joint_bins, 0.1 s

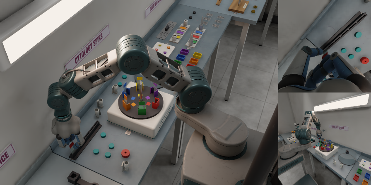R joints 17 -52 44 83 0 53 -145, 597 212 78, 0 1 -100, -100 0 0, 21, tips 0 -20 158, -23 0 96, 0 20 157, 16 0 128. Torso joints 588. Base. Camera 25 736 1055, 33 -64 -69, -89 -45 -1

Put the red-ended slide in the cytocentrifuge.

128 128 128 128 128 128 128 13 128 137 127 128 128 128 128 121 128 128 128 128 128 128 128 128
